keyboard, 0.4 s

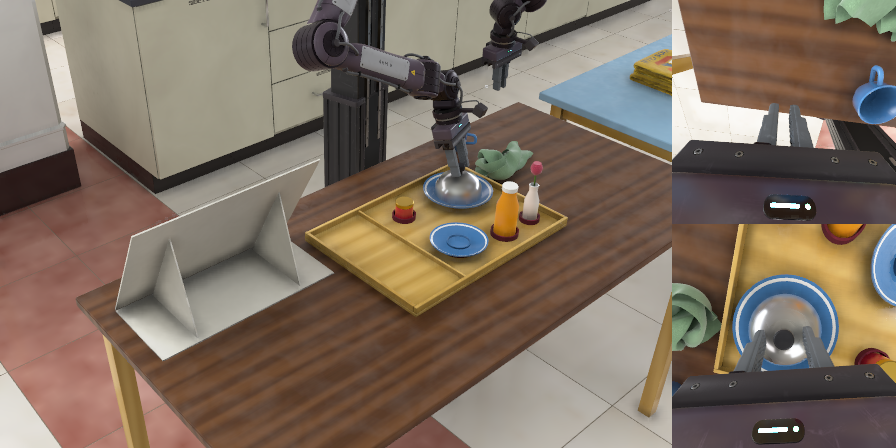R 291 971 1688, 26 96 -15, -49 0 -87, 44. L 440 917 2046, 4 100 7, -75 8 -66, 12. Base. Camera 1062, 0 56 83, 100 1 0

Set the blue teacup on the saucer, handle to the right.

R> a3 r11 w1
